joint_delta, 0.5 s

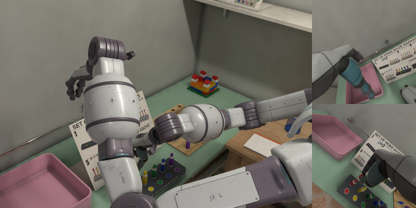R joints 62 7 -70 98 14 -91 65, 631 210 185, 1 -1 -100, 99 12 1, 0, tips 22 44 153, 24 73 155, 9 56 79. L joints 67 44 -28 103 47 -96 29, 752 316 465, 0 0 -100, -100 0 0, 119, tips 22 14 152, 30 -130 154, 6 -130 154. Torso joints 541. Base. Camera 22 889 1050, 52 -67 -54, -77 -64 6

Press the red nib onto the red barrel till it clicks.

R487502493490486518502499t502511497i502489497m500500500 B500500500
